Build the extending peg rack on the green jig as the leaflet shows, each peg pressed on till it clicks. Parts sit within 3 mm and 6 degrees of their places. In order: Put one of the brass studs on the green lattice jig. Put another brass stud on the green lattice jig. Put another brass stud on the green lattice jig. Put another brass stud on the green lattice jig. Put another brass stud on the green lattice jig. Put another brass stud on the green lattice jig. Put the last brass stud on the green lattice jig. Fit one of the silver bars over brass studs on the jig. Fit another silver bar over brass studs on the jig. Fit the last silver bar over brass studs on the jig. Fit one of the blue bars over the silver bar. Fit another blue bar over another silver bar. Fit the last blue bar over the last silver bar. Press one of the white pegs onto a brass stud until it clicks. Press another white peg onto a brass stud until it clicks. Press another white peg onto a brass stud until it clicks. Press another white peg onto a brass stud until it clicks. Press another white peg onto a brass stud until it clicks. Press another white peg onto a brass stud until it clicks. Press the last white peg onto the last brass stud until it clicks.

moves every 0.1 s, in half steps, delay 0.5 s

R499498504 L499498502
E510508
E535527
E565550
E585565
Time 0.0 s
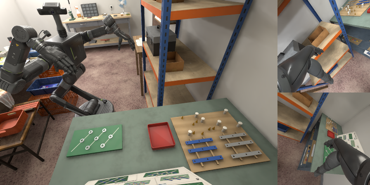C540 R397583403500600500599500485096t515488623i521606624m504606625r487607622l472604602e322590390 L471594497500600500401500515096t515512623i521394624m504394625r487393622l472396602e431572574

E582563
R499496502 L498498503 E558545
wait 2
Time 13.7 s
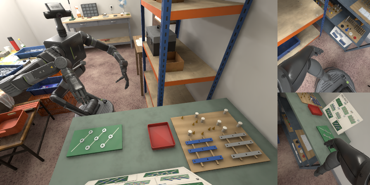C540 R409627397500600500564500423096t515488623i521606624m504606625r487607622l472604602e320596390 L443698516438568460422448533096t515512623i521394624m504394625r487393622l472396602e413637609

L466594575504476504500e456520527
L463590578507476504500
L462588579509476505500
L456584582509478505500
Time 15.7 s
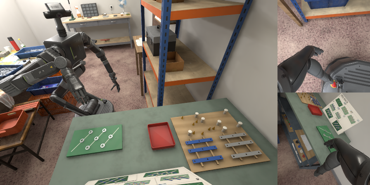C540 R408627397500600500564500423096t515488623i521606624m504606625r487607622l472604602e320596390 L400773590464575444428440466096t515512623i521394624m504394625r487393622l472396602e371654629

L429516587517492502500
L452510557511496502500
L478504526
hold
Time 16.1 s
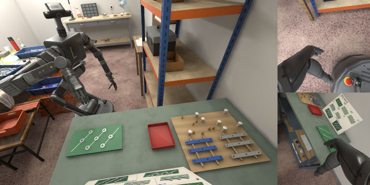C540 R408627397500600500564500423096t515488623i521606624m504606625r487607622l472604602e320596390 L386780608466580450431443455096t515512623i521394624m504394625r487393622l472396602e363654631

hold
hold
hold
hold
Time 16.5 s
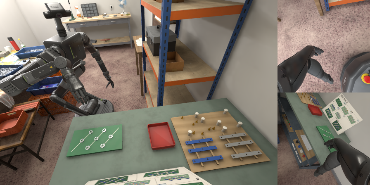C540 R408627397500600500564500423096t515488623i521606624m504606625r487607622l472604602e320596390 L375782622467584457434447447096t515512623i521394624m504394625r487393622l472396602e355654633

R506500500
hold
hold
R503500500
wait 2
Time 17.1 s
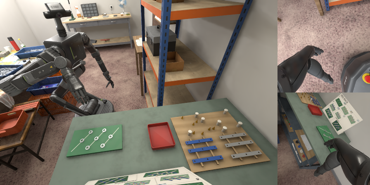C540 R408627397500600500564500423096t515488623i521606624m504606625r487607622l472604602e320596390 L375782622467584457434447447096t515512623i521394624m504394625r487393622l472396602e354654633

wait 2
Re503512503
hold
Re504524501
Re504526501
Re509530503
Re509528503
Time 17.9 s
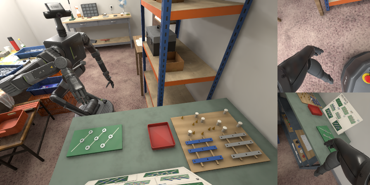C540 R409627397500600500564500423096t515488623i521606624m504606625r487607622l472604602e320595390 L375782622467584457434447447096t515512623i521394624m504394625r487393622l472396602e354654633

Re510532504
Re514538505
Re516544507
Re517550508
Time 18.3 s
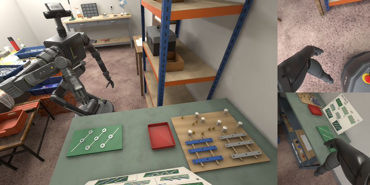C540 R409627397500600500564500423096t515488623i521606624m504606625r487607622l472604602e321599390 L375782622467584457434446447096t515512623i521394624m504394625r487393622l472396602e354654633

Re520556511
Re527562515
Re532562519
hold
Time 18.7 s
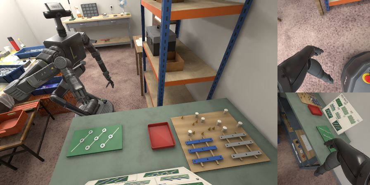C540 R409627397500600500564500423096t515488623i521606624m504606625r487607622l472604602e323605391 L375782622467584457434447447096t515512623i521394624m504394625r487393622l472396602e355654632

hold
hold
hold
hold
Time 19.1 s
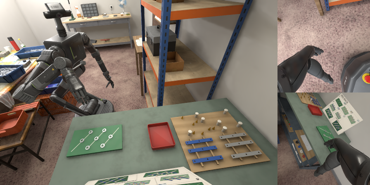C540 R409627397500600500564500423096t515488623i521606624m504606625r487607622l472604602e327615393 L375782622467584457434447447096t515512623i521394624m504394625r487393622l472396602e354654633

Rm500499500
Ri498500500m500485500r500492501l500499501
Ri496500500m500453485r500462496l502480507
Ri495500500m501445465r502437471l505448498
Rm502459453r502447450l507438471
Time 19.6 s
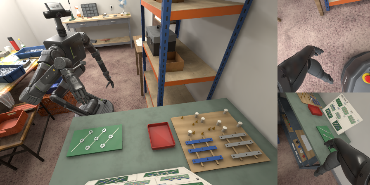C540 R409627397500600500564500423096t515488623i521606624m504606625r487607622l472604602e329620395 L375782622467584457434447447096t515512623i521394624m504394625r487393622l472396602e355654632

Ri498500500m502483465r502474452l505459452
Rm501495483r501496473l502487464
Rl500500483
hold
R513506501500498500500t500505501i500495501r500500499l501501497
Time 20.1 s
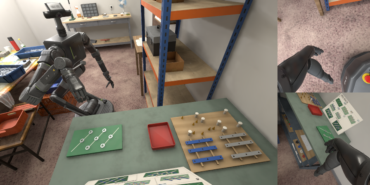C540 R409627397500600500564500423080t515488623i517606624m504561610r487565615l474579609e329620395 L375782622467584457434447447096t515512623i521394624m504394625r487393622l472396602e355654632

R533520500500494500500t500511501i500489501e497472489
R555534500500488500500t500512501i500488501e505464486
R569544499500486500500t500513500i500487500
R571546500500486500500t500512500i500487500
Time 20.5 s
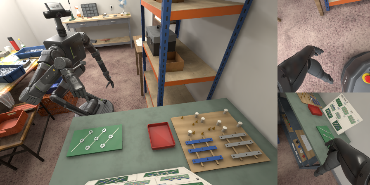C540 R409627397500600500564500423072t515488623i515605624m506544575r490540567l478538563e329620395 L375782622467584457434447447096t515512623i521394624m504394625r487393622l472396602e355654632

R565540501499486499500t500513500i500487500
R548528501500490497500t500513500i500487500
R526514502t500512500i500488500
Rt500510500i500488500
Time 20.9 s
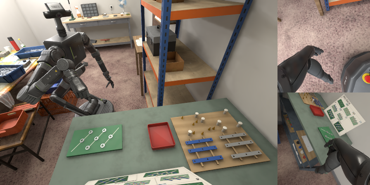C540 R414631397499600500567500425056t515498624i516595625m506543575r490540566l479539560e330616393 L375782622467584457434447447096t515512623i521394624m504394625r487393622l472396602e355654632

Rt500508500i500489500
Rt500509500i500496500
Rt500502500i500498500
Rt500506498i500492498m500500499r500500499l500500499
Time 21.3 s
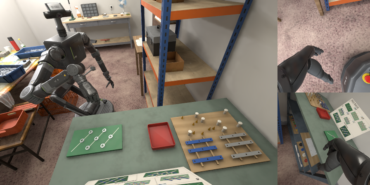C540 R425638397499600500573500431033t515513624i516579625m506543575r490540566l479539560e336617393 L375782622467584457434447447096t515512623i521394624m504394625r487393622l472396602e354654633

Rt500502500i500498500
Rt500504499i500497499 B502499501
Rt501513497i502489497m500500498r500501498l500500498 B507495504
Rt500499500i500502500m500500501r500500501l500500501 B515489508
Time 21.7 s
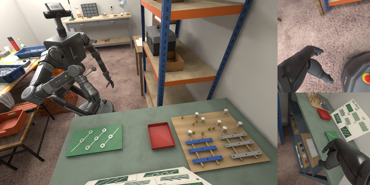C540 R426639397500600500573500432015t515525624i516566625m506543575r490540566l479539560e336618394 L375782622467584457434447447096t515512623i521394624m504394625r487393622l472396602e354654633

Rt500506499i500494499m500500499r500500499l500500499 B523484512
Rt499494502i498508502m500500501r500500501l500500501 B530479515
B537475519
Rr500500501 B542471522
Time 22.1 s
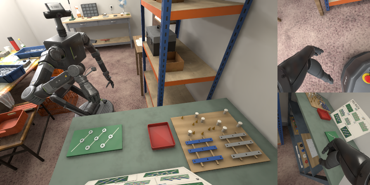C540 R426639397500600500573499432009t515529624i516562625m506543574r490540566l479539559e337618393 L375782622467584457434447447096t515512623i521394624m504394625r487393622l472396602e354654632

B548467525
B552464527
B556462529
B559461530
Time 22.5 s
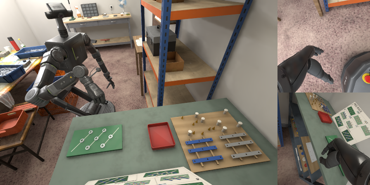C540 R438639393500600500575499434001t515534623i516558624m506543573r490540565l478539559e349618386 L379782616468584456436446445096t515512623i521394624m504394625r487393622l472396602e359654626

B560460530
B560460531
B559460531
B558461530
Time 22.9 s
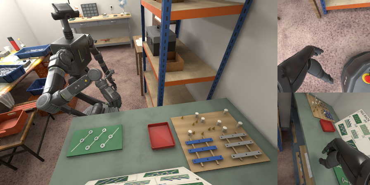C540 R464639384501600500580499439009t515530624i515563625m506543574r490540566l478539559e376618372 L390782603471584454440447441096t515512623i521394624m504394625r487393622l472396602e369654611

B555463528
B551465527
B548467525
B543471522
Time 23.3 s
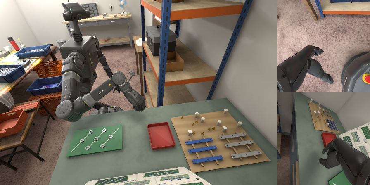C540 R499639376500600500585500447009t515530624i515564625m506543574r490540566l478539559e411618356 L406782588475584451445447435096t515512623i521394624m504394625r487393622l472396602e384654594

B536476518
B529480515
B522484512
B514490508
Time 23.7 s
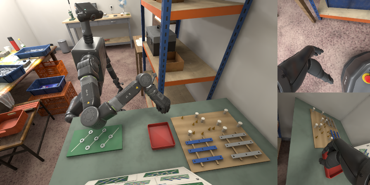C540 R532639372500600500589500454009t515530624i515564625m506543574r490540566l478539559e446618345 L421782575479584450451447431096t515512623i521394624m504394625r487393622l472396602e399654580

B507495504
hold
hold
hold
